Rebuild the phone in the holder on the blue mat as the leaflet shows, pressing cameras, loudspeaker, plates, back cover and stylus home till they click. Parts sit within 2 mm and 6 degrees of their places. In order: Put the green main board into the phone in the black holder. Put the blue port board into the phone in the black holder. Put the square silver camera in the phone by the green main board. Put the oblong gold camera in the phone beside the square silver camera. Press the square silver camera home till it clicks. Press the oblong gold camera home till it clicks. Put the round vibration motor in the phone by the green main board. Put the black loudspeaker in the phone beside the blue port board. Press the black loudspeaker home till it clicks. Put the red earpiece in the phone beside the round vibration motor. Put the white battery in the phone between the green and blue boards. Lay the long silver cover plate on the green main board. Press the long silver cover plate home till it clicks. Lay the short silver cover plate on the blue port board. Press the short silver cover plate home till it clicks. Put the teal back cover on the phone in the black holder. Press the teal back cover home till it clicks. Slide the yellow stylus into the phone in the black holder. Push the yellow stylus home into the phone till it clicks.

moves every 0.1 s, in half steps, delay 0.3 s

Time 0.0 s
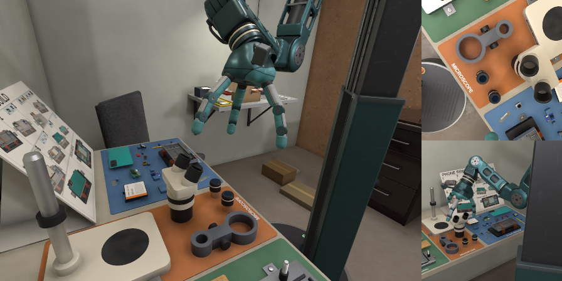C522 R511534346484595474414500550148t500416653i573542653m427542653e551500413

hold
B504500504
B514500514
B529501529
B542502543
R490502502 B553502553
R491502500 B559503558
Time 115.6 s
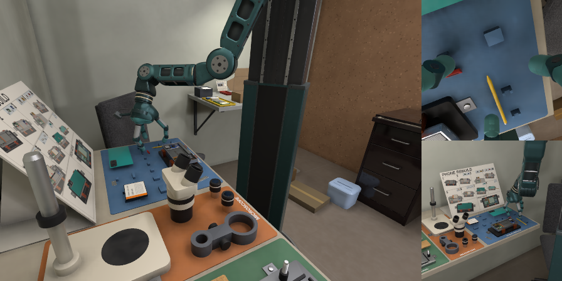C522 R443580442507598518537481591084t500450652i544525653m457525652e508508432

R500494500
R500486500
R496480498
R493478497
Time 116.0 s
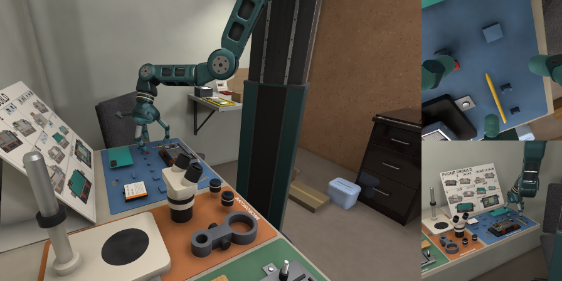C522 R443580442507598518537481591084t500450652i544525653m457525652e509508432

R493486497
hold
hold
hold
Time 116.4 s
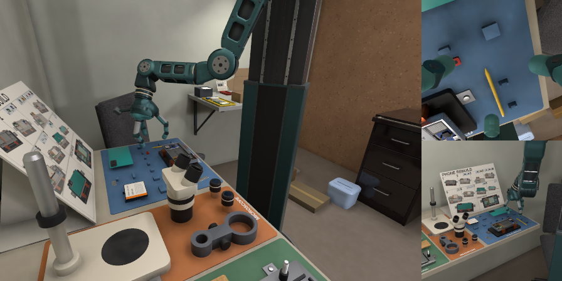C522 R442576442507598518537481591084t500450652i544525653m457525652e509508432

R498498499500492500500
R497498497500484500500
R497500497500476500500
R497502497500470500500
R495500496500468500500
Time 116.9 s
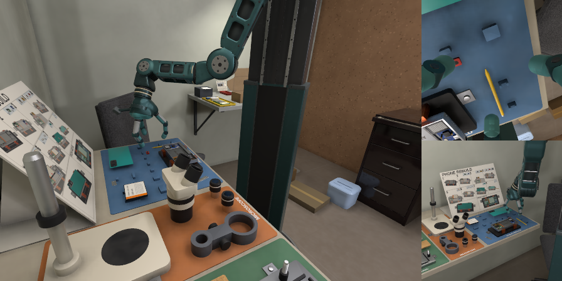C522 R442576442506598518535481592084t500450652i544525653m457525652e508508432

R493500495500468500500
R493500495501468498500
R495500496499468497500
R495502496498468499500
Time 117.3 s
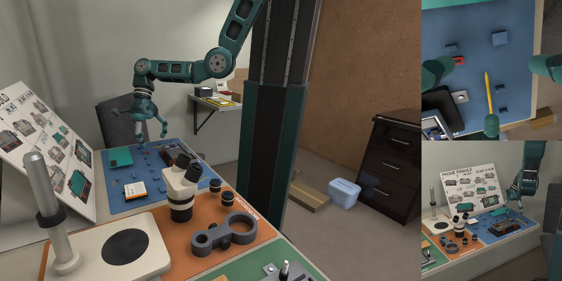C522 R441576441502598519515481597084t500450652i544525653m457525652e506507432

R495504496500468500500
R495506496500466500500
R495508496500466500500
R495508496500468500500
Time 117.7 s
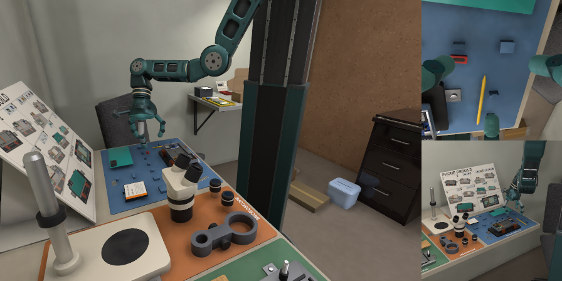C522 R439576440498598519489481598084t500450652i544525653m457525652e502505433

R495508496500470500500
R496508498500472500500
R496506498500478500500
R499502497500484500500
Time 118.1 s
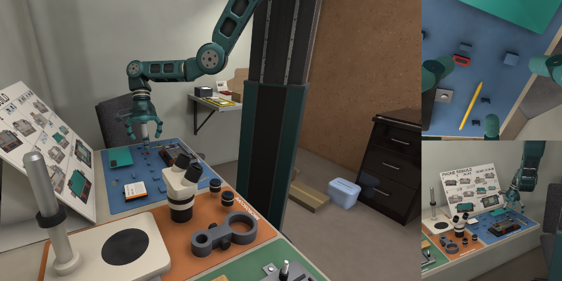C522 R438577439494598518468481593084t500450652i544525653m457525652e500504432

R499502497500490500500
hold
hold
hold
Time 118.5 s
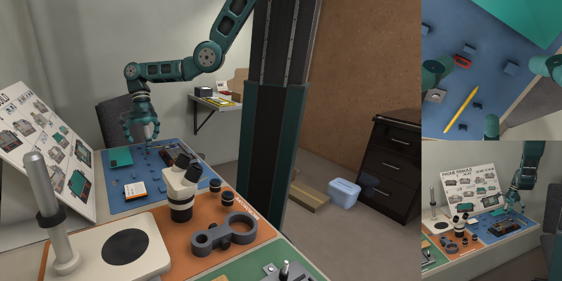C522 R437579438490598516452481585084t500450652i544525653m457525652e498503432

R499508502
R499516502501500498500
R500516500
R498510499
R496504505
